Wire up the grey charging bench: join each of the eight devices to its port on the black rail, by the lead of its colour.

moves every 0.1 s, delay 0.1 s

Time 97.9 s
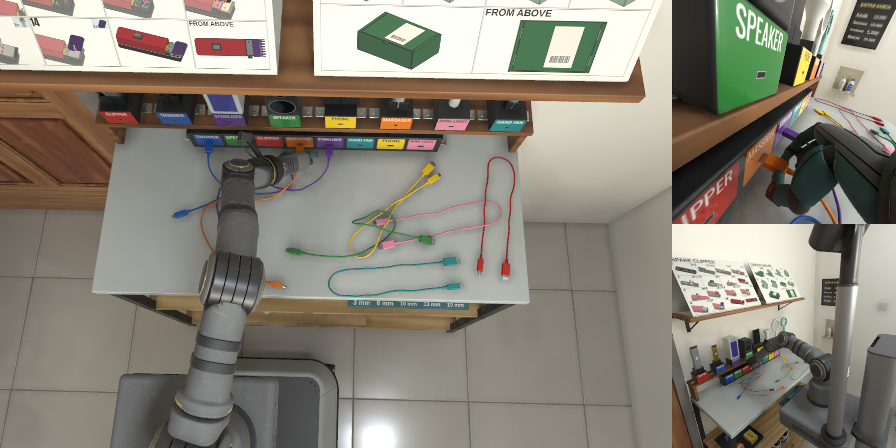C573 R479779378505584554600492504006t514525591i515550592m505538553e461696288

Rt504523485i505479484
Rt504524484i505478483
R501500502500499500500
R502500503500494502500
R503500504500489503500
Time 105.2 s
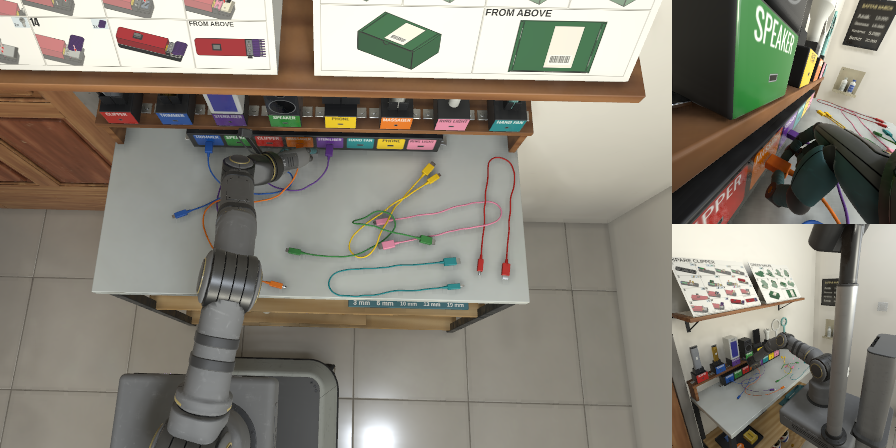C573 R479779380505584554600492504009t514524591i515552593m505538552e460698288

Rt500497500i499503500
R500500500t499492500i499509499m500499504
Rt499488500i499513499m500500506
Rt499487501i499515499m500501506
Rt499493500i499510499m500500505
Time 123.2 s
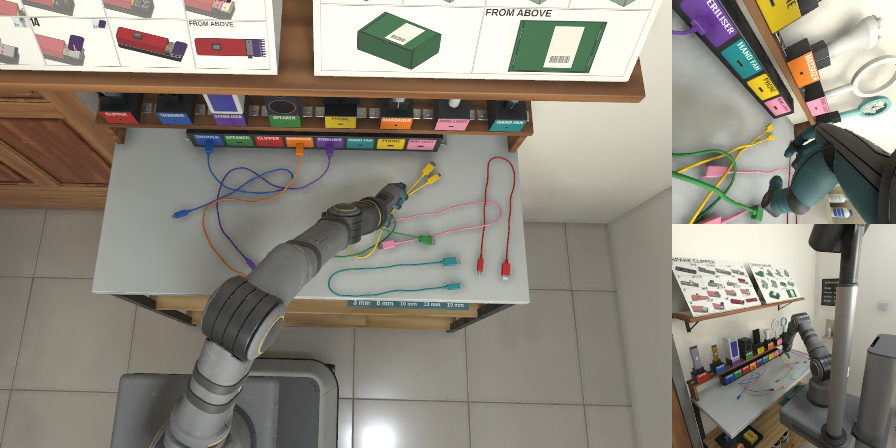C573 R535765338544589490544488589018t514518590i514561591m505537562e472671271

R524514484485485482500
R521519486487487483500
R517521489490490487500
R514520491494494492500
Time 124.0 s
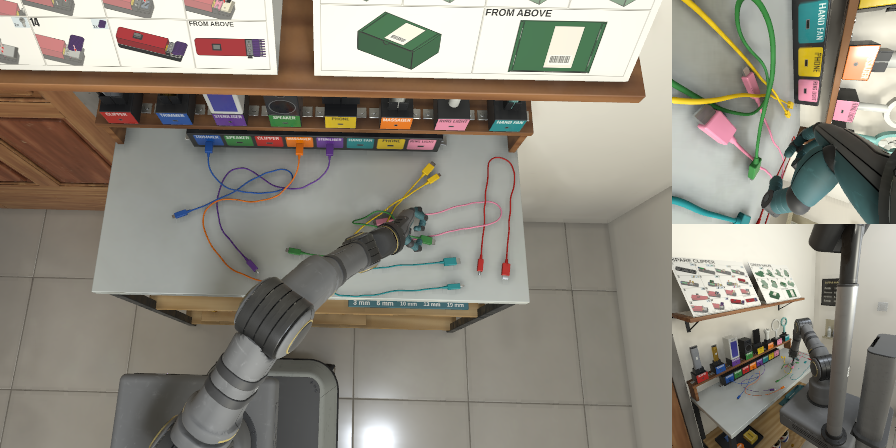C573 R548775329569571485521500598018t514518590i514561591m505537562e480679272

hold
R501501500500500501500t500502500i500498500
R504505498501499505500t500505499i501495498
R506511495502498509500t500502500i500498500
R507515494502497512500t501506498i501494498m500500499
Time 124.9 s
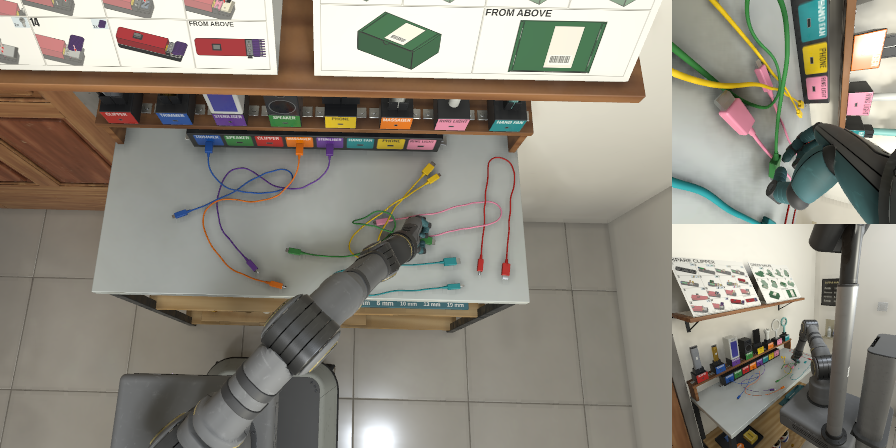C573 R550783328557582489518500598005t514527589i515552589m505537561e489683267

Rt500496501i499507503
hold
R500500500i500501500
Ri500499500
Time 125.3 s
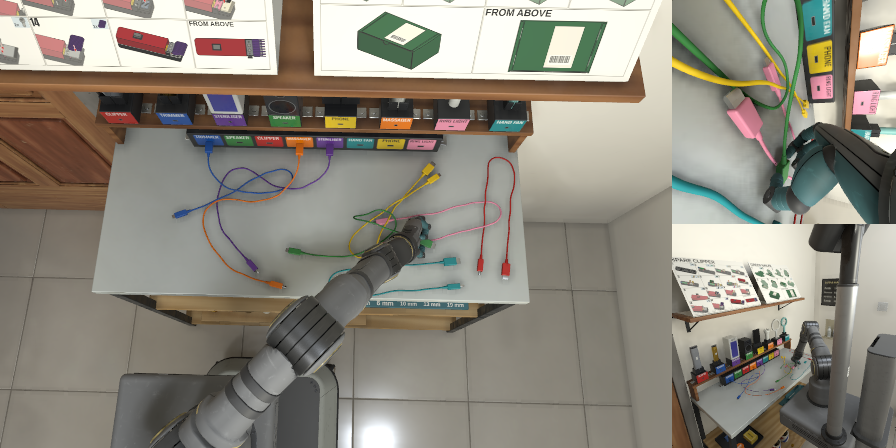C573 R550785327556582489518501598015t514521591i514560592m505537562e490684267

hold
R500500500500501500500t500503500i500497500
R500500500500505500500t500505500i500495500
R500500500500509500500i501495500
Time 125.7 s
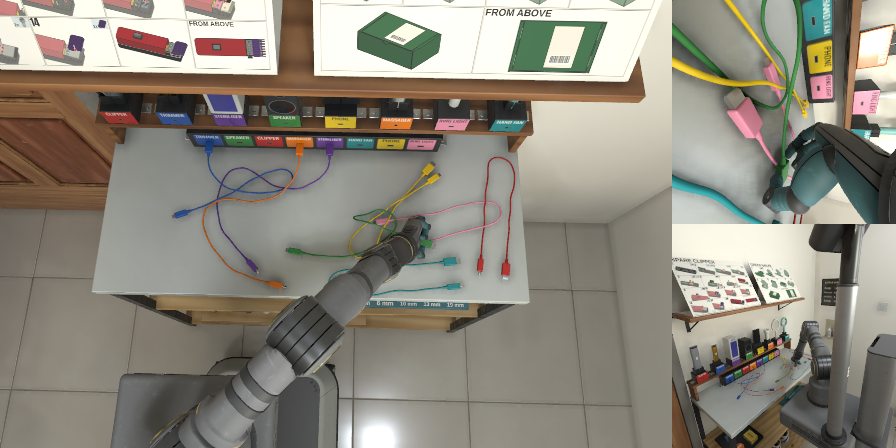C573 R550785327556582489519501598013t514522591i514558592m505537562e489685268

R500499500500511500500i501495500
R501499499500511500500i501495500e484501515
R500499499500508500500t500499500i500499500
Rt501505497i501493496m500500499
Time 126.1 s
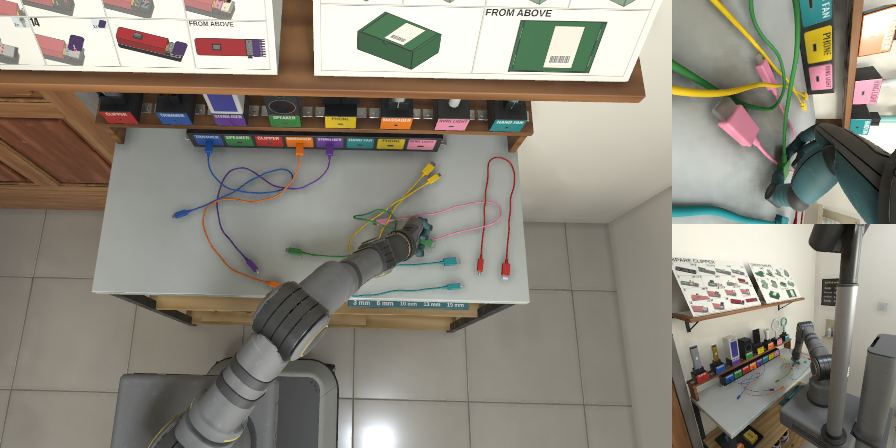C573 R550785327554582481532500595007t514525591i515552592m505537562e483685274

Rt502513493i503487491m500500497
Rt503519489i504482488
Rt502518490m500500497
R500499500500498500500t503519490i499482489m500500497
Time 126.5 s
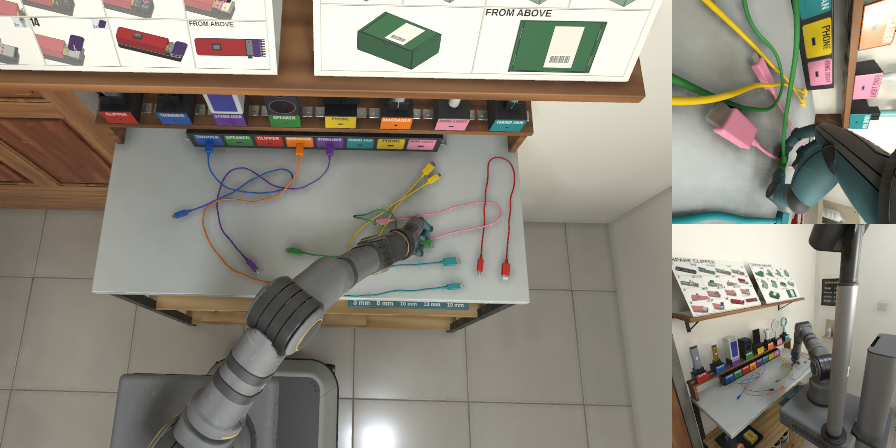C573 R550785327554582480534500594005t514526589i519551591m505537559e483685274

R500496501500491500500i502481488
R499493502500484500500i504480487m500500497
R500489501500486500500t503519488
R500488501
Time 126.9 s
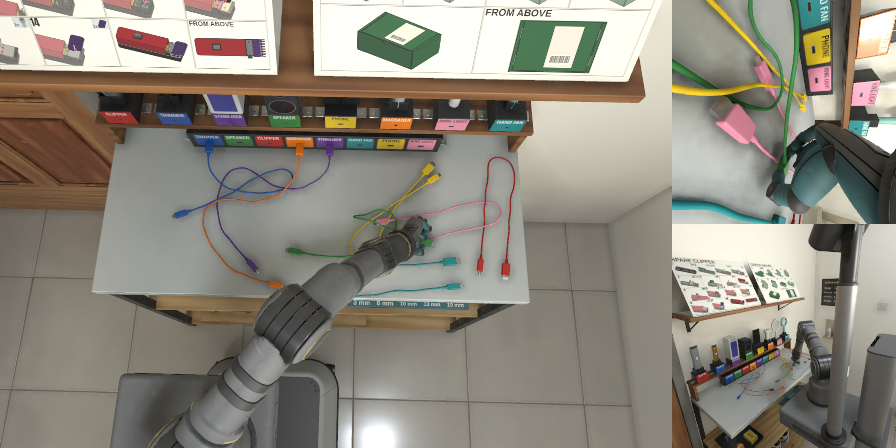C573 R550783327556582487521501598005t514526591i515551592m505537556e488683267

R500488501m500500498
R499490501
R500493500
hold
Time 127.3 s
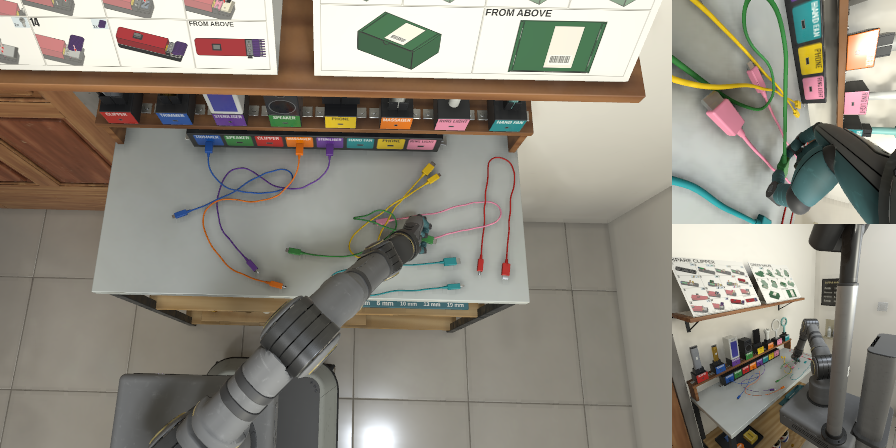C573 R550779328556582489518501598006t514526591i515551592m506537554e488680266

hold
hold
R499483500500499499500
R495465500501498498500
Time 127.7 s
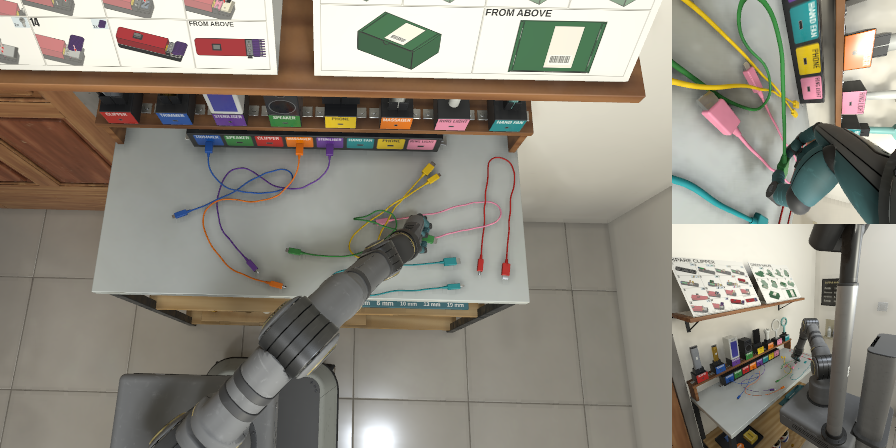C573 R550777328557582489518500598005t514526591i515551592m506537554e487679266

R483449501502492492500
R470443501503486487500
R464440501504482482500
R466439501505481481500e479463465
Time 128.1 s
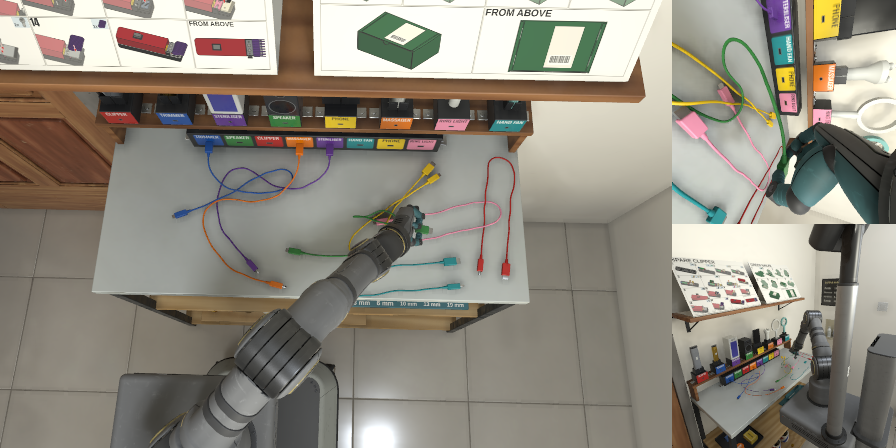C573 R541756328569573502502495600005t514526591i515551592m506537554e480664257

R473438500506481480500
R481436500507481479500
R486436500508481479500
R489436500508481479500
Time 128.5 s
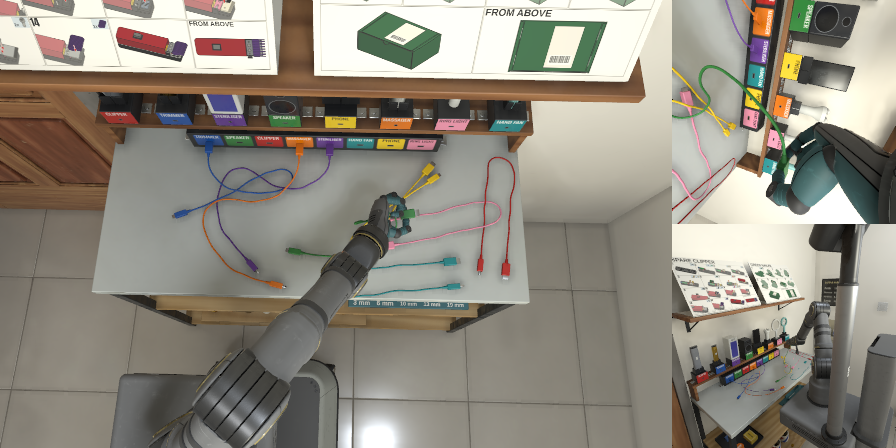C573 R533731329582550527476489596005t514526591i515551592m506537554e472653244

R492437500508482479500
R494437500509483479500
R495436500510483479500
R495435500511483480500
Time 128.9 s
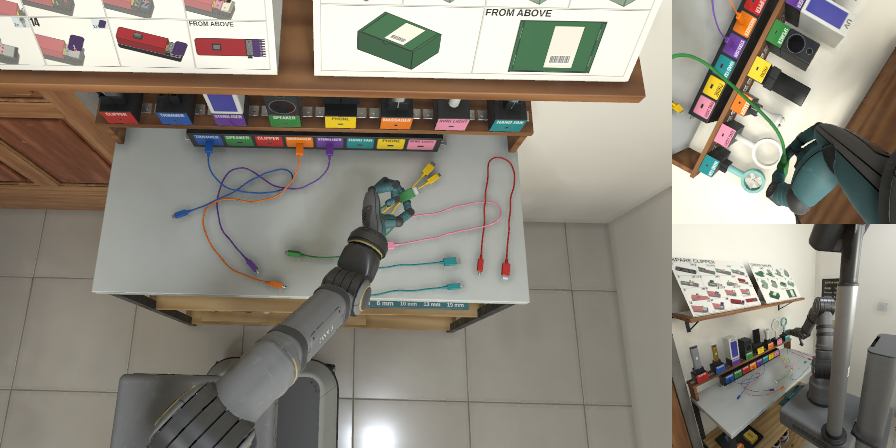C573 R530706329583523550451488586005t514526591i515551592m506537554e464648237

R495433500512484480500
R496432500513484479500
R496430500513485480500
R497430500514486481500
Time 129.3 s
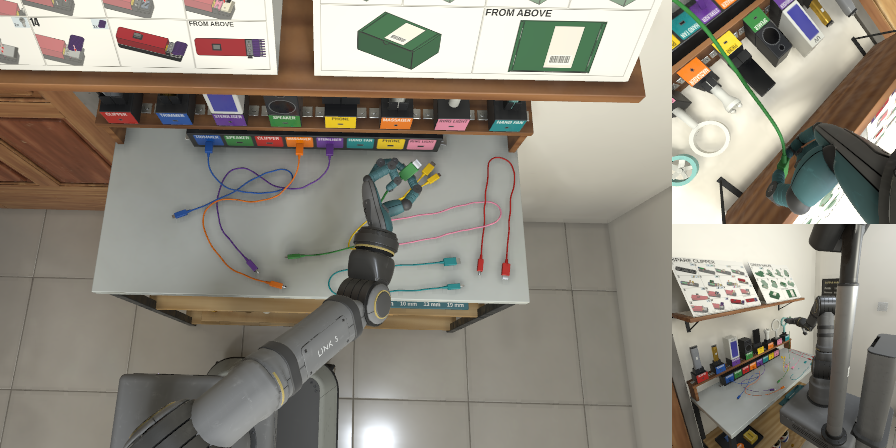C573 R528679330573492568432491572005t514526591i515551592m506537554e459646233

R497432500514488483500
R498437500513489484500
R498445501511491487500
R498454501509493490500
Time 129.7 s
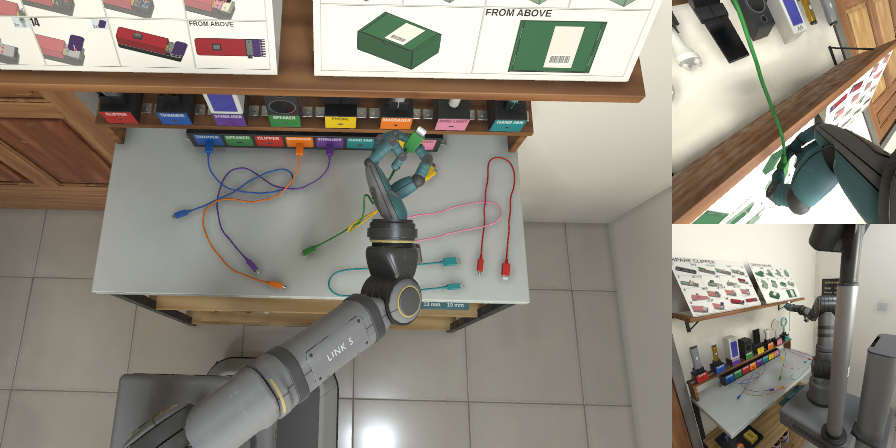C573 R527654330558466574420496560005t514526591i515551592m506537554e460647233

R499461501508494492500
R499465501508495493500
R499464501508496494500
R499462500508496494500
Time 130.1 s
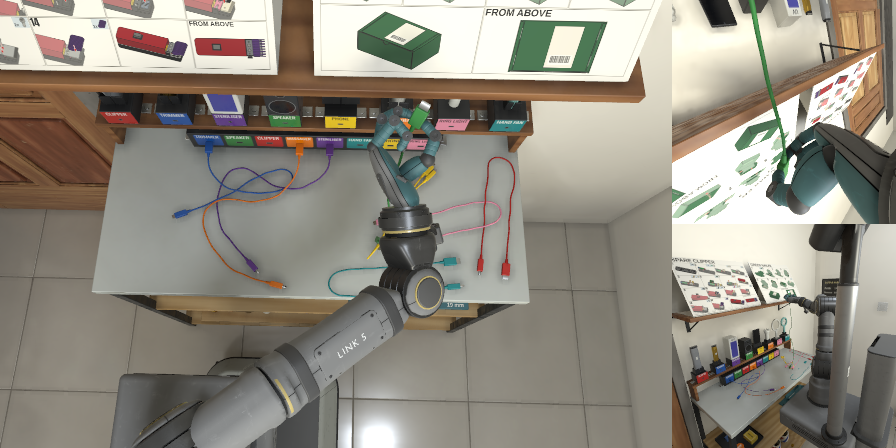C573 R526639330549454574416498554005t514526591i515551592m506537554e462647234

R498457500508496494500
R498454500508496494500e512504501
R498453501508496494500e513504502
R499455500508496495500
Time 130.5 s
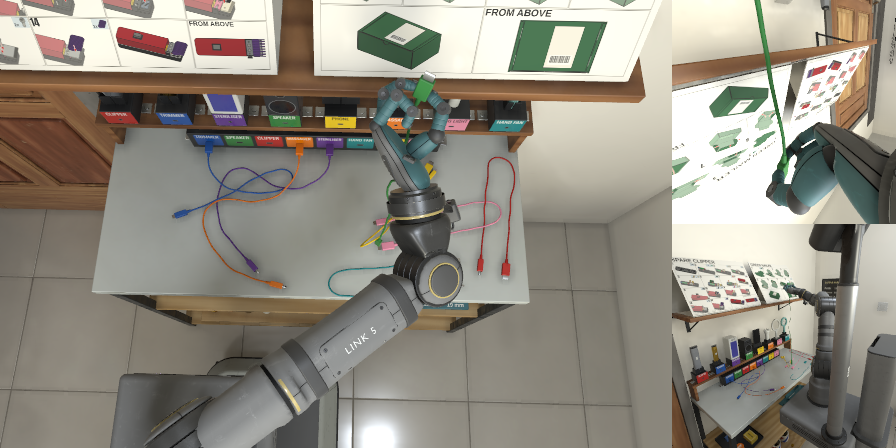C573 R525622329541443571413499549005t514526591i515551592m506537554e466649234

R498461501507497496500
R499469501505498497500
R499482501503499498500
hold
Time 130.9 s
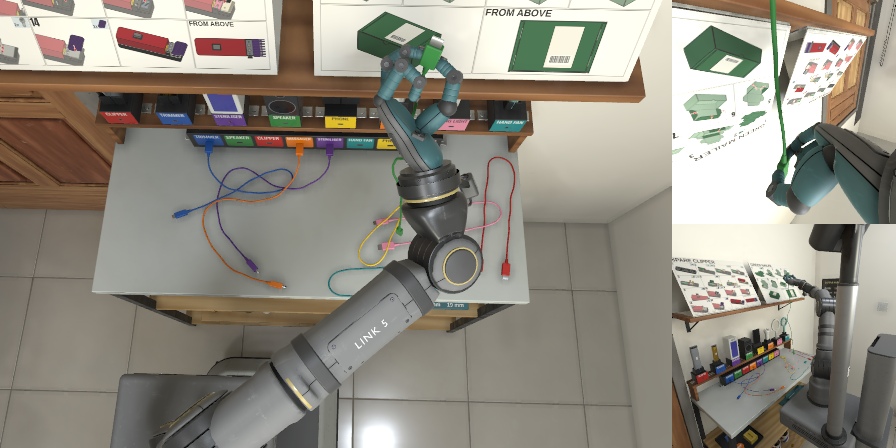C573 R524609329536436568411500546005t514526591i515551592m506537554e469650236

hold
R500500500
hold
hold
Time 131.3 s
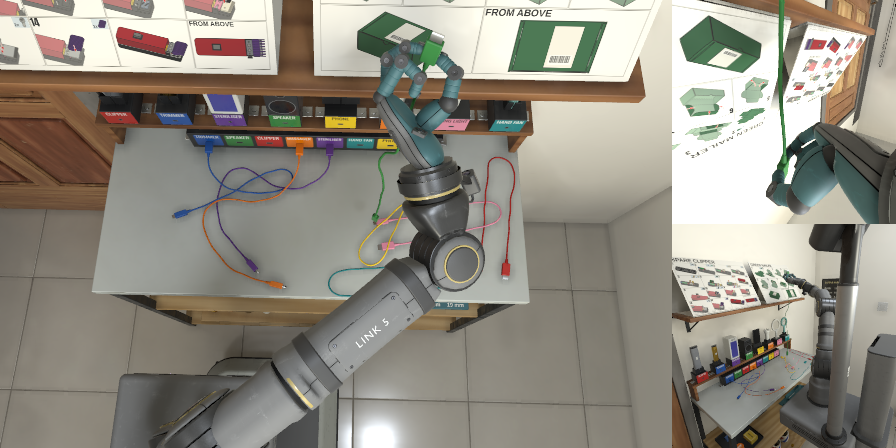C573 R524609329535436568411500546005t514526591i515551592m506537554e469650236

hold
hold
hold
hold
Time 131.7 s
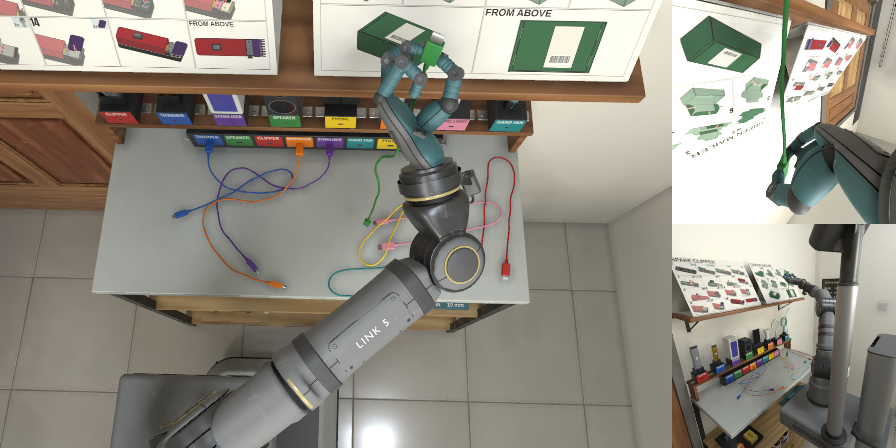C573 R524609329536436568411500546005t514526591i515551592m506537554e469650236

hold
hold
hold
hold
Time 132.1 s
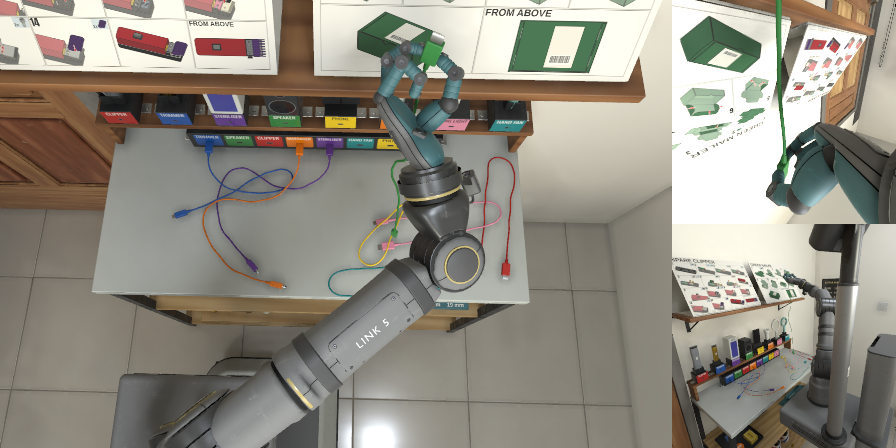C573 R524609329536436568411500546005t514526591i515551592m506537554e469650236

hold
hold
hold
hold
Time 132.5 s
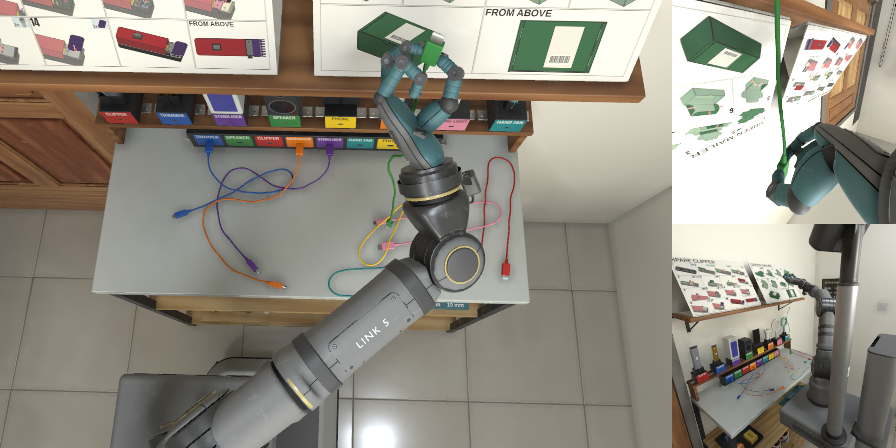C573 R524609329536436568411500546005t514526591i515551592m506537554e469650236

hold
hold
hold
hold
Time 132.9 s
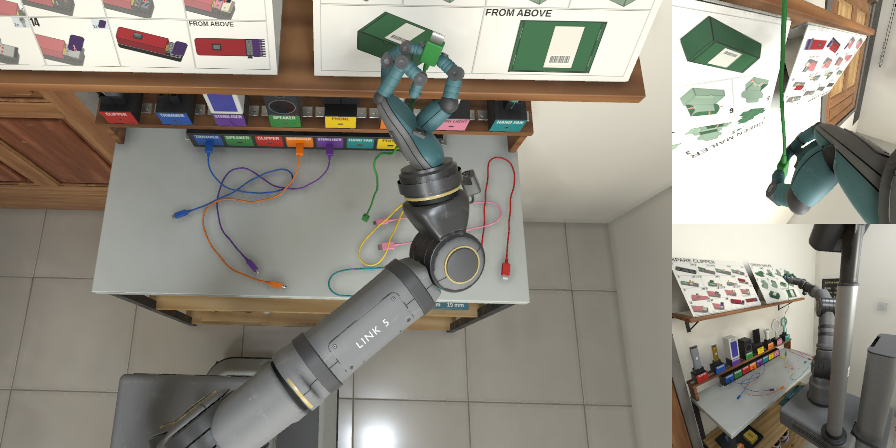C573 R524609329536436568411500546005t514526591i515551592m506537554e469650236

hold
hold
hold
hold
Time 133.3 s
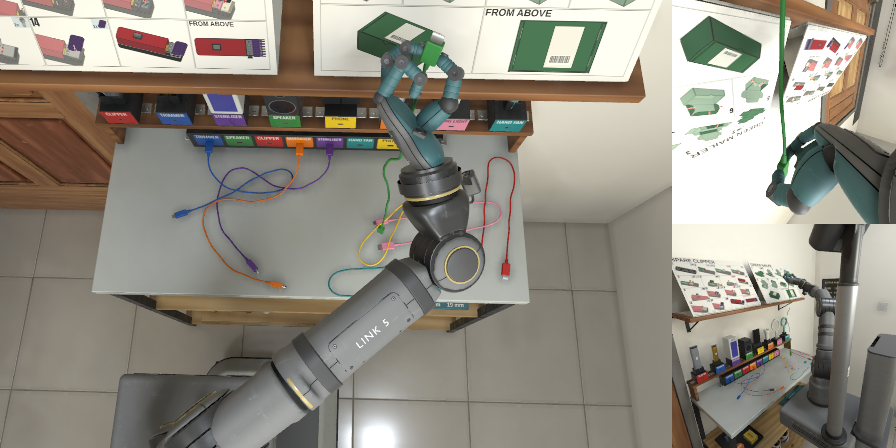C573 R524609329536436568411500546005t514526591i515551592m506537554e469650236

hold
hold
hold
hold
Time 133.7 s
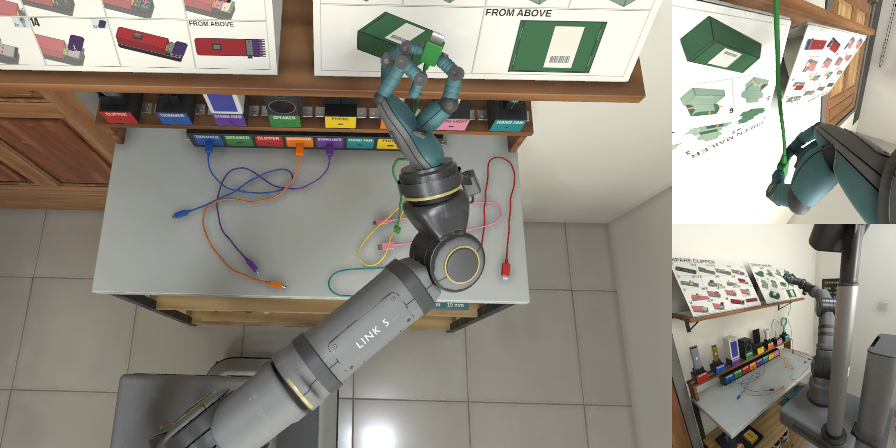C573 R524609329536436568411500546005t514526591i515551592m506537554e469650236

hold
hold
hold
hold
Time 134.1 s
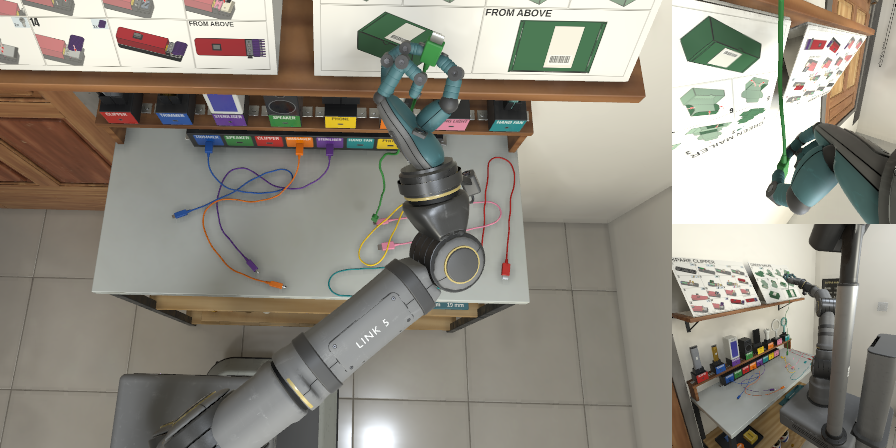C573 R524609329536436568411500546005t514526591i515551592m506537554e469650236

hold
hold
hold
hold
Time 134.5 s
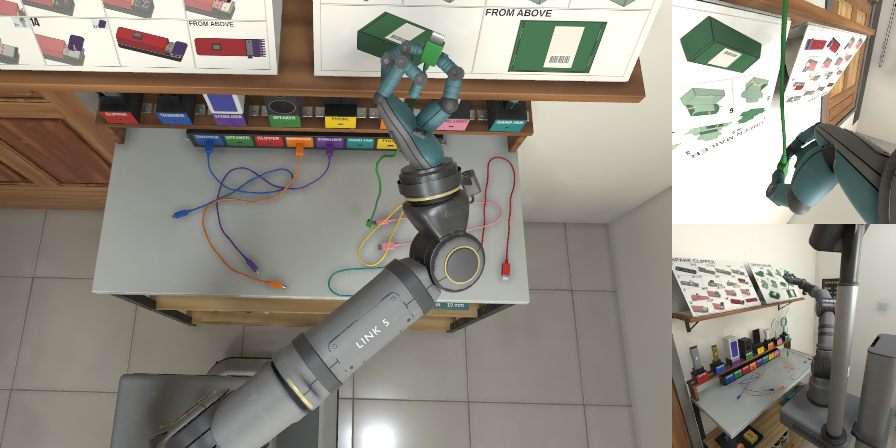C573 R524609329536436568411500546005t514526591i515551592m506537554e469650236

hold
hold
hold
hold
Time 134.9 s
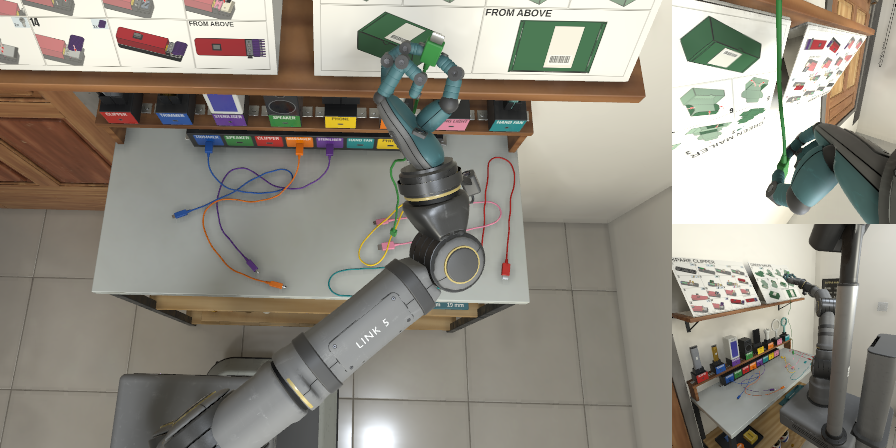C573 R524609329536436568411500546005t514526591i515551592m506537554e469650236

hold
hold
hold
hold
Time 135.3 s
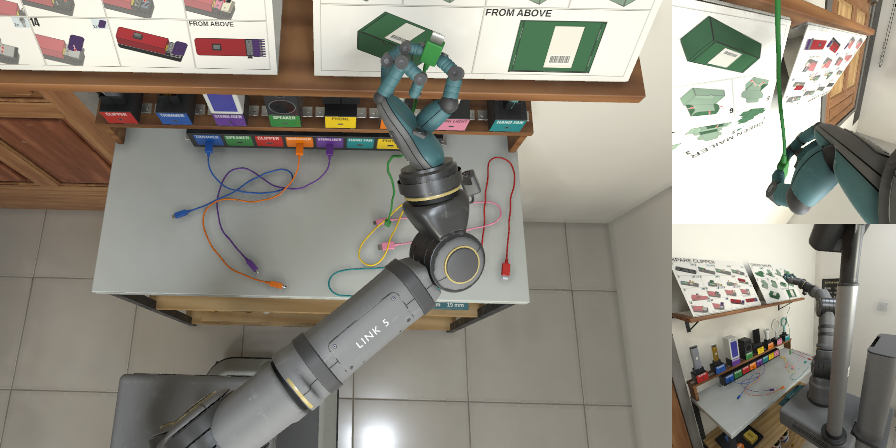C573 R524609329536436568411500546005t514526591i515551592m506537554e469650236

hold
hold
hold
hold
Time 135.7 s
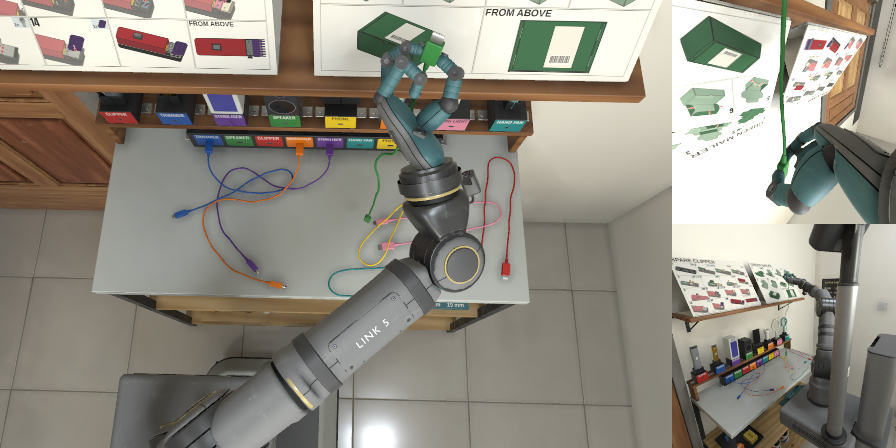C573 R524609329536436568411500546005t514526591i515551592m506537554e469650236

hold
hold
hold
hold
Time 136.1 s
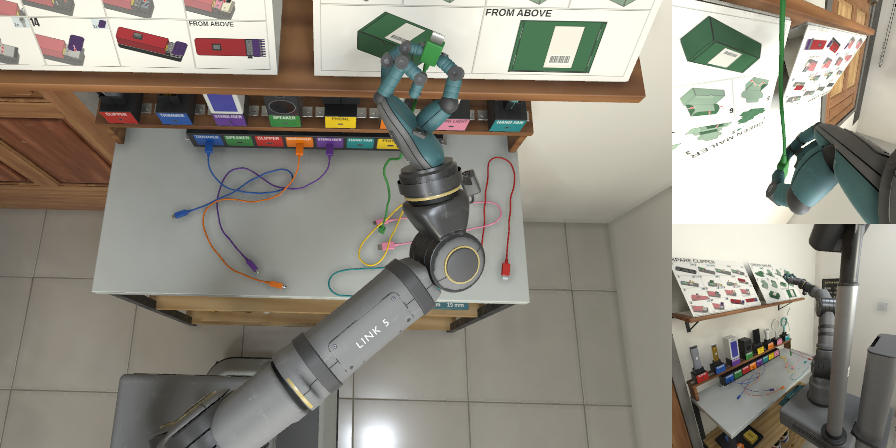C573 R524609329536436568411500546005t514526591i515551592m506537554e469650236

hold
hold
hold
hold
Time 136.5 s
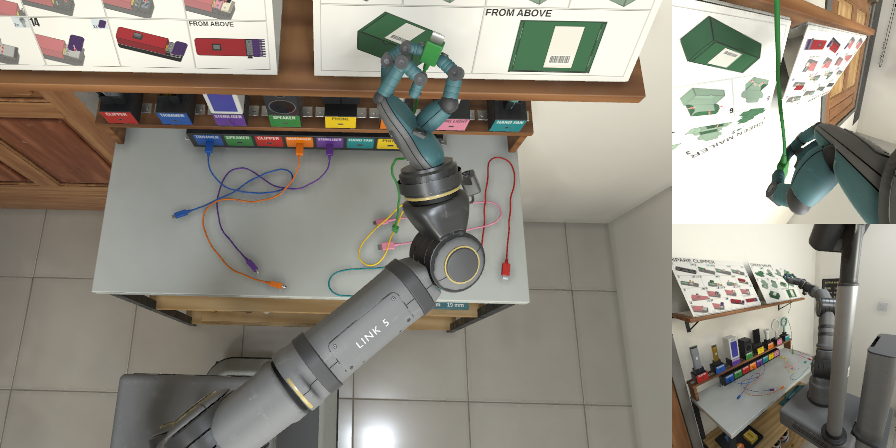C573 R524609329536436568411500546005t514526591i515551592m506537554e469650236

hold
hold
hold
hold
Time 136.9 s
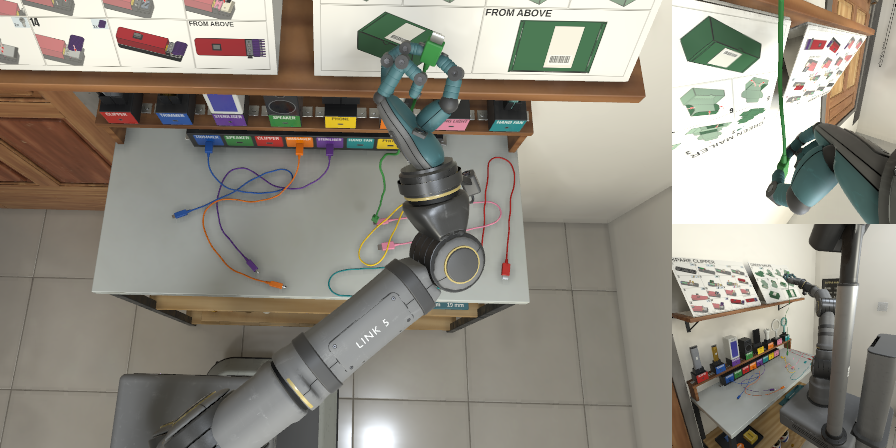C573 R524609329536436568411500546005t514526591i515551592m506537554e469650236

hold
hold
hold
hold
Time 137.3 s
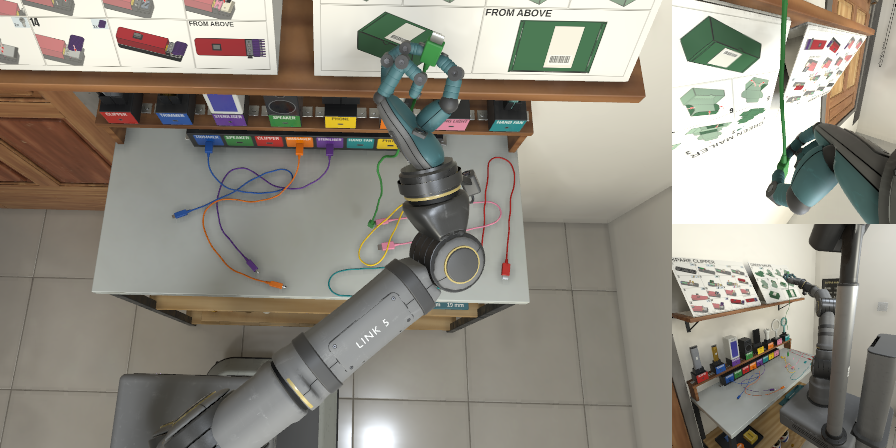C573 R524609329536436568411500546005t514526591i515551592m506537554e469650236

hold
hold
hold
hold
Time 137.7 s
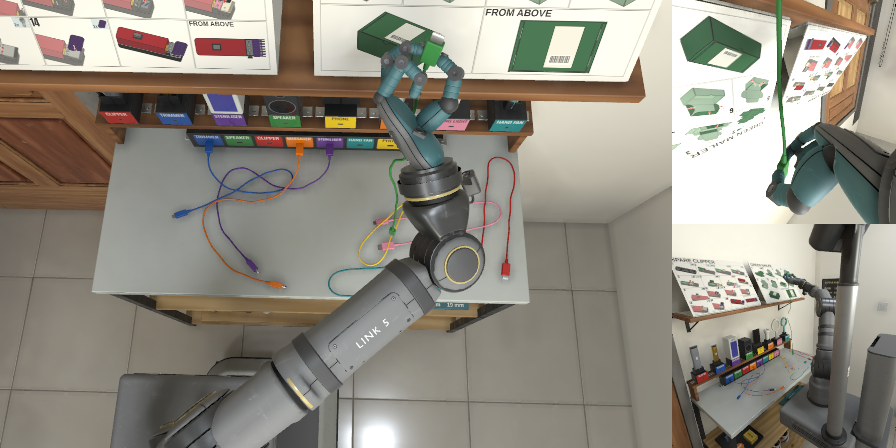C573 R524609329536436568411500546005t514526591i515551592m506537554e469650236

hold
hold
hold
hold
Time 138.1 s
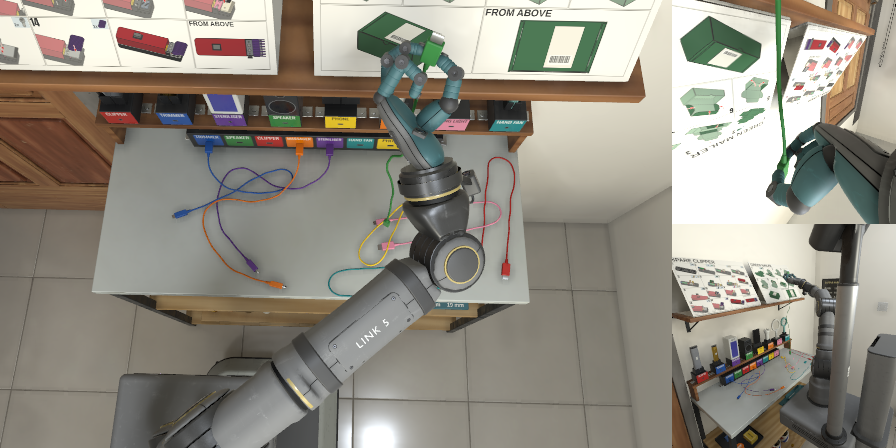C573 R524609329536436568411500546005t514526591i515551592m506537554e469650236

hold
hold
hold
hold
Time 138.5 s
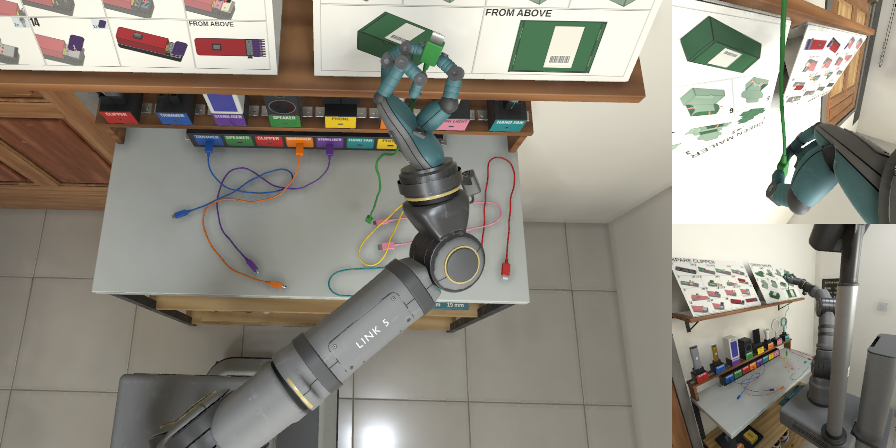C573 R524609329536436568411500546005t514526591i515551592m506537554e469650236

hold
hold
hold
hold
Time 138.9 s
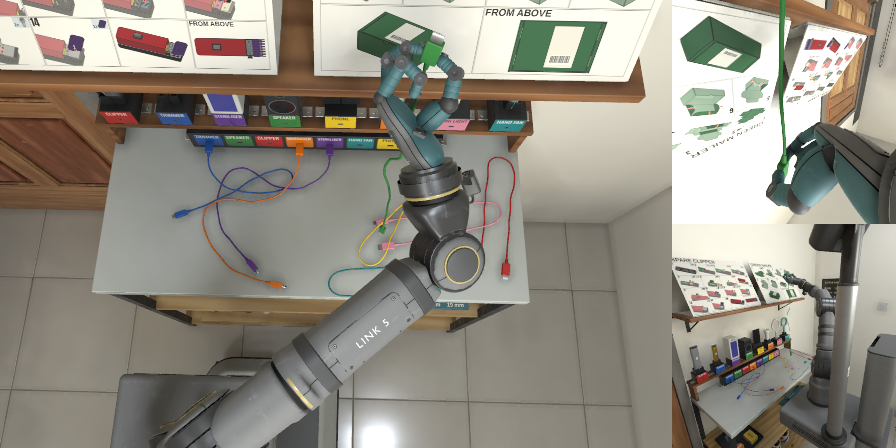C573 R524609329536436568411500546005t514526591i515551592m506537554e469650236

hold
hold
hold
hold
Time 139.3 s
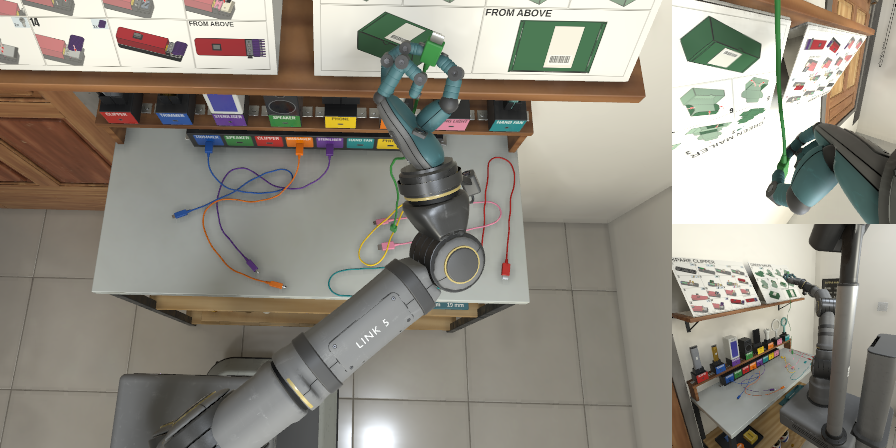C573 R524609329536436568411500546005t514526591i515551592m506537554e469650236

hold
hold
hold
hold
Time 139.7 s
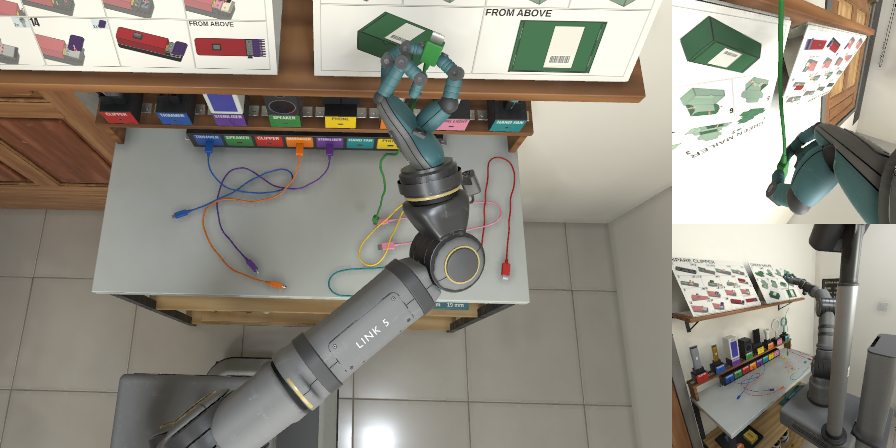C573 R524609329536436568411500546005t514526591i515551592m506537554e469650236

hold
hold
hold
hold
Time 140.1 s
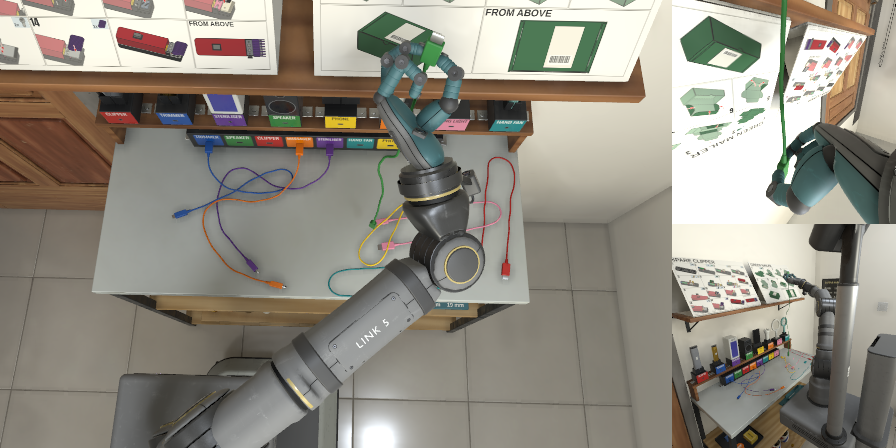C573 R524609329536436568411500546005t514526591i515551592m506537554e469650236

hold
hold
hold
hold
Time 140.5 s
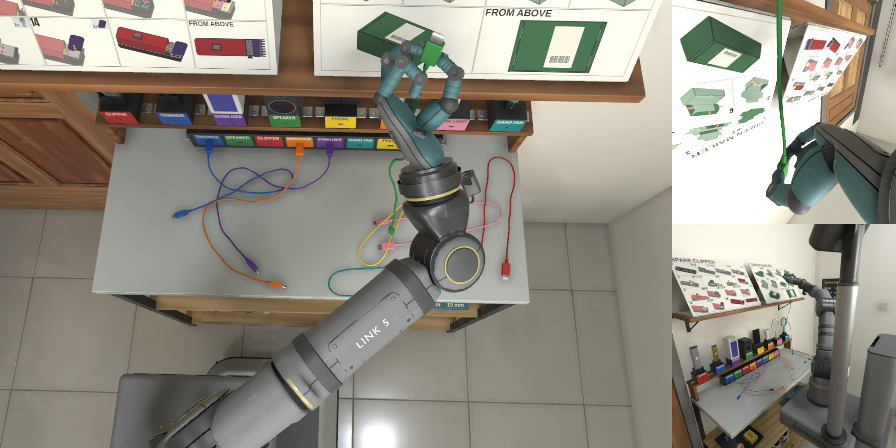C573 R524609329536436568411500546005t514526591i515551592m506537554e469650236

hold
hold
hold
hold
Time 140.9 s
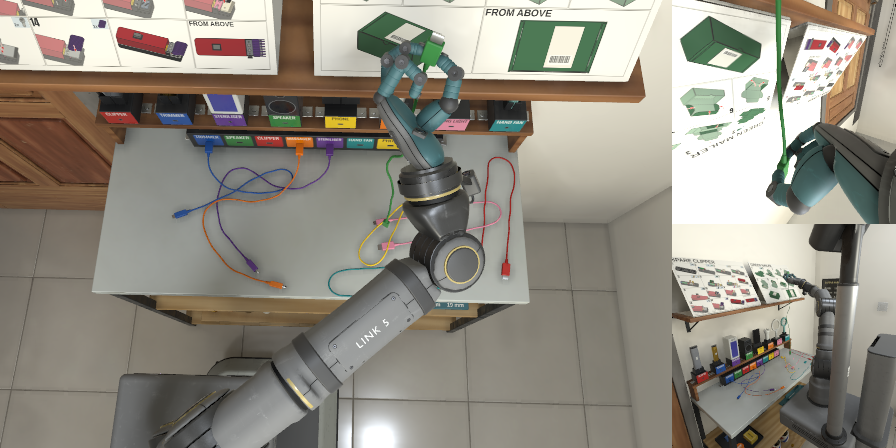C573 R524609329536436568411500546005t514526591i515551592m506537554e469650236

hold
hold
hold
hold
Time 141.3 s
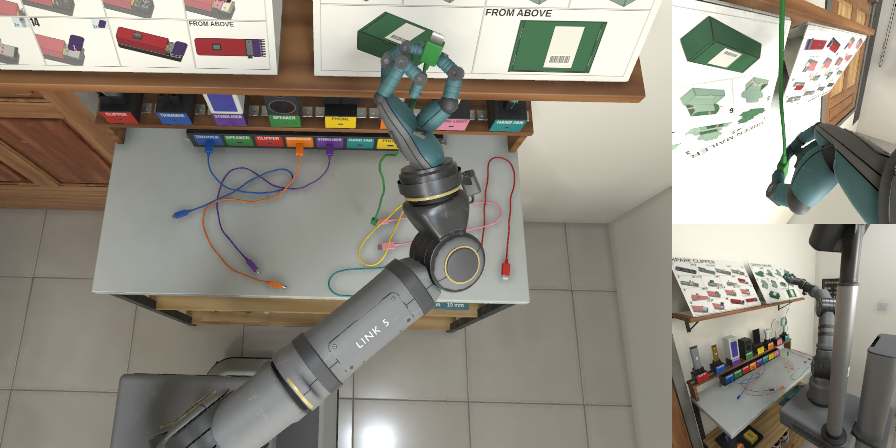C573 R524609329536436568411500546005t514526591i515551592m506537554e469650236

hold
hold
Rt501519489i504481486m500501499
hold
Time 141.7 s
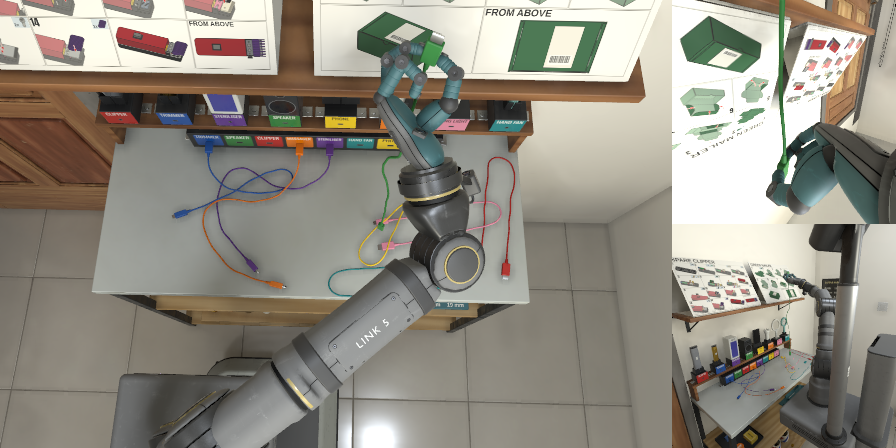C573 R524609329536436568411500546006t514526591i515551592m506537553e469650236

hold
hold
hold
hold
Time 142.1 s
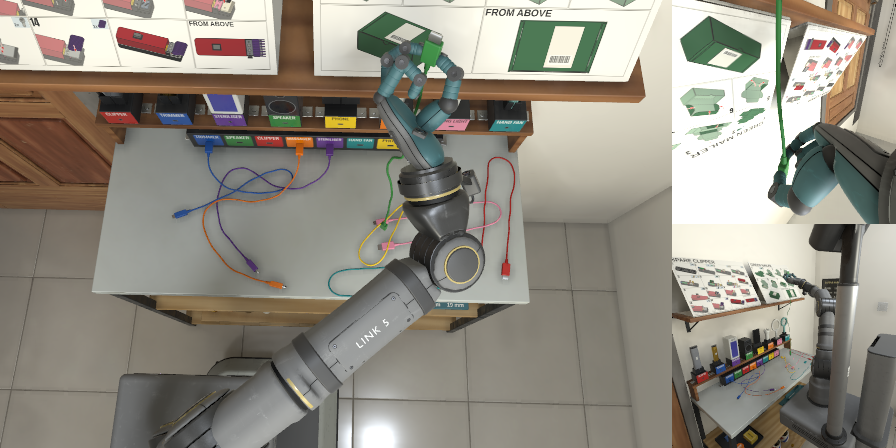C573 R524609329536436568411500546006t512526590i515551592m505538553e469650236

hold
hold
R492504499498496501500
R484509497496491502500
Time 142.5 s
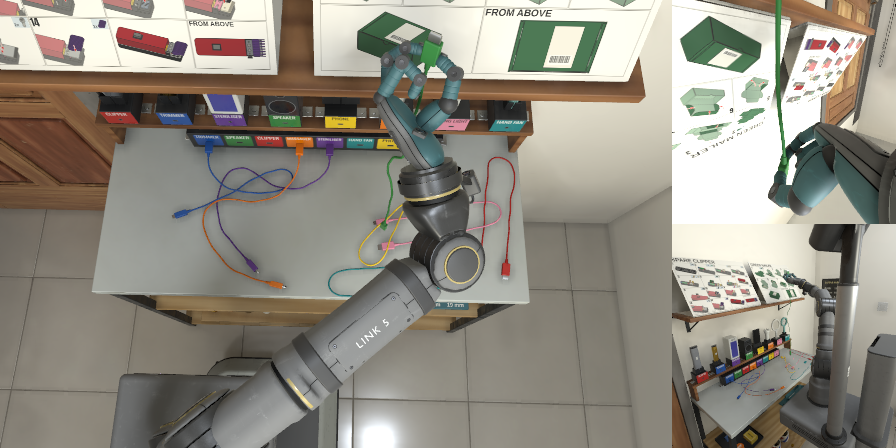C573 R523609329535436569411499545006t512526590i516551592m505538553e469650236

R473515494493486502500
R466520492491483503500
R461523490490482503500t505519489
R460525490489481502500
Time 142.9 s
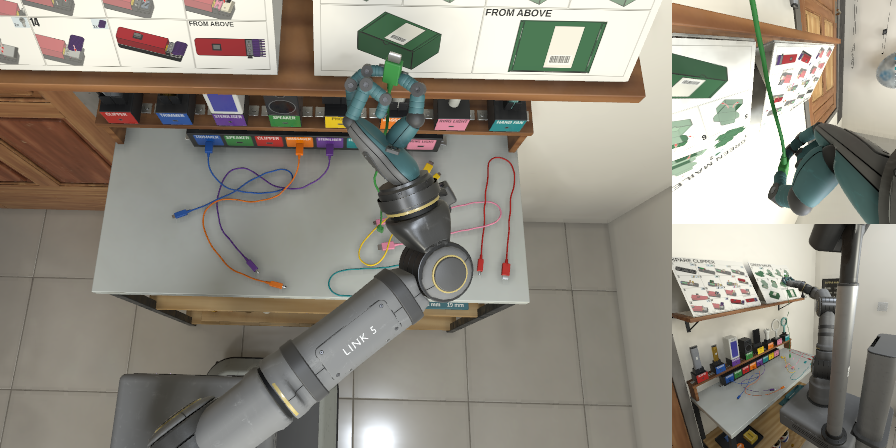C573 R511617326522445581403500526006t512526590i516551592m505538553e463648234

R460526491490482502500
R461529492491484501500
R463532494493489501500
R467536496495492500500
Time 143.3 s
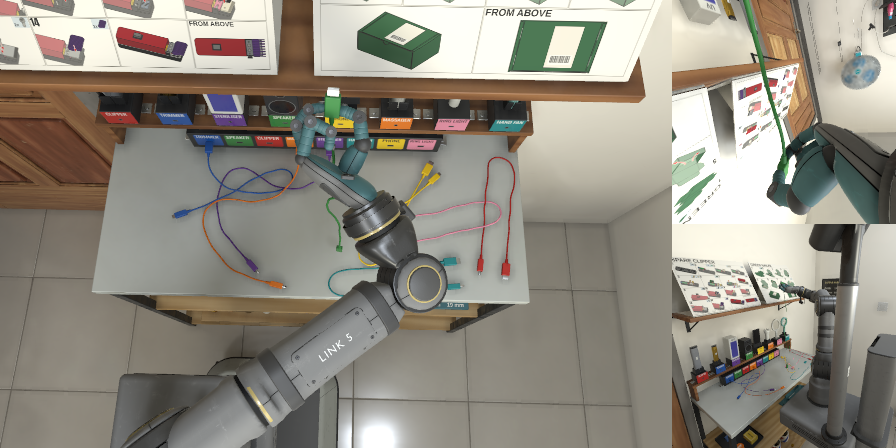C573 R496628323506455589400499507006t514526591i516551592m505538553e456646231

R473540502
R480543510
R488545518499499500500
R493544524498499500500
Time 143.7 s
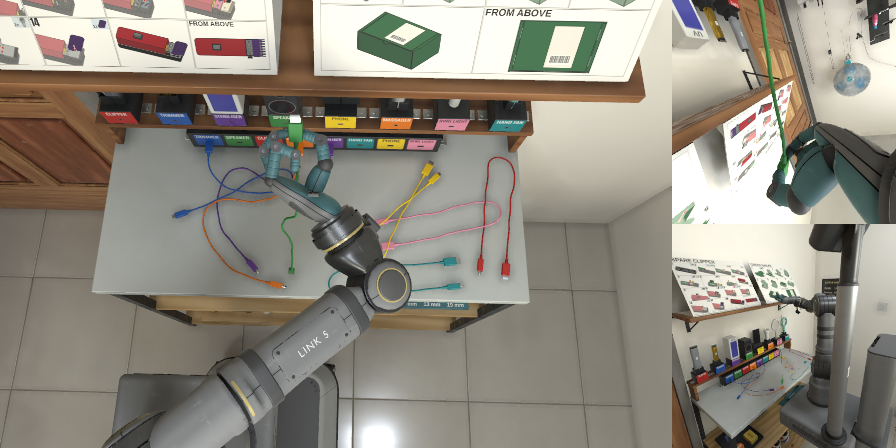C573 R487644325503457590400500503006t514526591i516551592m505538553e454646231

R495545526496499500500
R494546526494498500500
R493550524490497500500
R492553524486496500500e524509512
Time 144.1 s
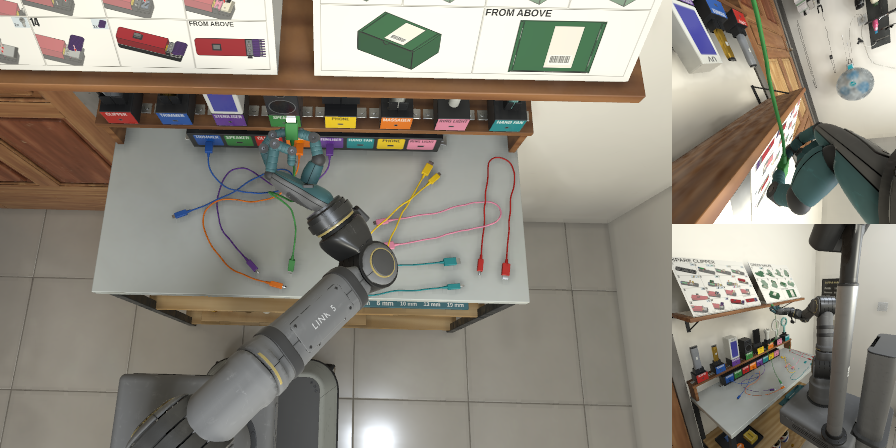C573 R485662335501463593400499500006t514526591i516551592m505538553e462648236

R490558526482495500500
R488561529480495500500
R484563531479496500500
R480563531479497500500
